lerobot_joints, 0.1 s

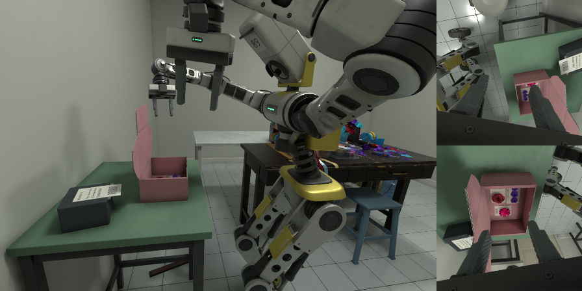R joints 112 28 -101 59 -50 94 -76, 531 -139 1071, -13 39 -91, -95 -33 0, 52. L joints 145 67 -112 98 -57 106 -70, 372 323 1150, 7 -20 -98, 96 -27 12, 58. Torso joints 361. Base. Camera 358 728 1169, -7 -96 -26, -100 6 4
{"right_j1.pos": 111.5, "right_j2.pos": 28.3, "right_j3.pos": -101.2, "right_j4.pos": 59.1, "right_j5.pos": -49.7, "right_j6.pos": 93.6, "right_j7.pos": -76.1, "right_grip.pos": 47, "left_j1.pos": 144.7, "left_j2.pos": 66.7, "left_j3.pos": -111.6, "left_j4.pos": 97.9, "left_j5.pos": -57.0, "left_j6.pos": 106.1, "left_j7.pos": -70.5, "left_grip.pos": 52, "t1.pos": 361.4, "forward.pos": 0.0, "left.pos": 0.0, "turn_left.pos": 0.0}

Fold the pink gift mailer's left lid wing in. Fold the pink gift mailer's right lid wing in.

{"right_j1.pos": 111.4, "right_j2.pos": 27.1, "right_j3.pos": -101.8, "right_j4.pos": 57.0, "right_j5.pos": -50.6, "right_j6.pos": 93.7, "right_j7.pos": -75.7, "right_grip.pos": 15, "left_j1.pos": 143.0, "left_j2.pos": 66.1, "left_j3.pos": -111.8, "left_j4.pos": 97.3, "left_j5.pos": -56.8, "left_j6.pos": 103.9, "left_j7.pos": -69.7, "left_grip.pos": 16, "t1.pos": 361.3, "forward.pos": 0.0, "left.pos": -0.1, "turn_left.pos": 0.0}
